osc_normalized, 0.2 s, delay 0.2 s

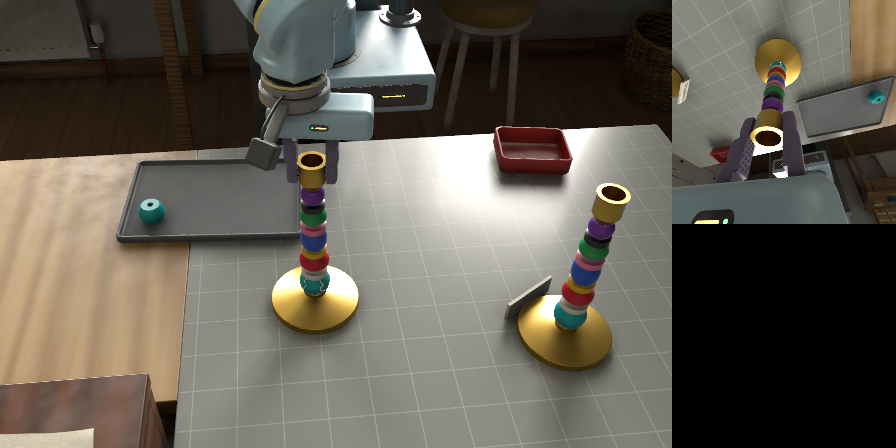R 713 -72 210, 0 0 -100, -16 -99 0, 30. Camera 1293 -91 656, -74 8 -67, 10 99 0

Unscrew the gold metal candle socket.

[0.007, 0.001, -0.001, 0.001, -0.003, 0.132, 1.00]
